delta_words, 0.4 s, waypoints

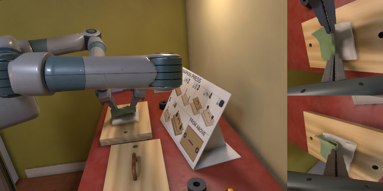R -120 460 1045, -36 84 40, 3 44 -90, 3. L -211 459 1041, 10 89 45, 3 45 -89, 3. Base. Camera 565, -5 36 93, 99 14 0

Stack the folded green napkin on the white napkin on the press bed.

R right 3 down 20 near 26 tipaway 10 open 2 L right 2 down 20 near 27 tipaway 10 close 3 B500500500
